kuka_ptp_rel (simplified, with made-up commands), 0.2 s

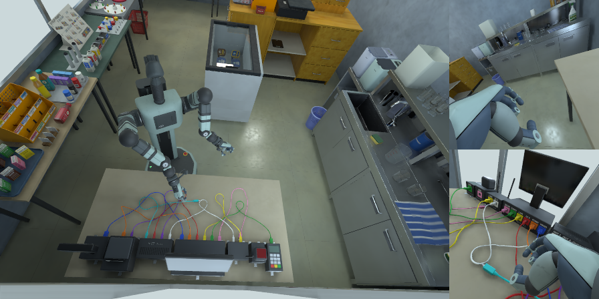R joints 125 8 32 101 27 19 32, 598 -64 104, 19 43 -88, 91 -41 0, 10, tips 15 24 90, 15 55 91, 5 36 62, -8 33 56. L joints 145 0 11 130 46 2 102, 456 310 135, 42 0 -91, 1 -100 0, 22, tips 14 -16 90, 14 -63 91, 5 -36 62, -8 -34 55. Torso joints 690. Base. Camera 1043 -201 1336, -44 35 -83, 48 87 12

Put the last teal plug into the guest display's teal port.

R: PTP_REL {A1 -3.46, A2 -2.22, A3 -0.11, A4 -2.99, A5 -0.05, A6 0.59, A7 0.35}
R: GRIP(12.6)
L: PTP_REL {A1 -0.04, A2 -0.02, A3 0.00, A4 -0.06, A5 0.00, A6 -0.03, A7 -0.02}
L: GRIP(21.2)
